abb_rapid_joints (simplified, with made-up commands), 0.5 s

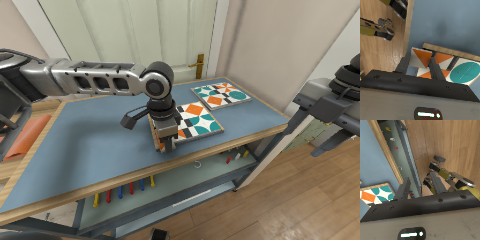R joints 97 60 -72 123 -73 108 -53, 339 -229 154, 0 0 -100, -87 -49 0, 52. L joints 95 37 -92 121 95 -89 -156, 351 101 54, 0 0 -100, 87 50 0, 47. Torso joints 389. Base. Head 10 42. Camera 122 15 368, 73 13 -67, 17 -98 0
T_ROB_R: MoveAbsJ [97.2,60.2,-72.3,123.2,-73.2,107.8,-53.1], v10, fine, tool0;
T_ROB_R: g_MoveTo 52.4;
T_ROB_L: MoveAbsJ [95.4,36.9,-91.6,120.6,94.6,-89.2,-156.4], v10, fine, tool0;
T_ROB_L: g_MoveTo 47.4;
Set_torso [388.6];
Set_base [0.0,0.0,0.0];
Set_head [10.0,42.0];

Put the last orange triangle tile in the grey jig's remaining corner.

T_ROB_L: MoveAbsJ [94.1,36.8,-92.5,119.1,92.9,-88.6,-158.3], v30, fine, tool0;
T_ROB_L: g_MoveTo 42.1;
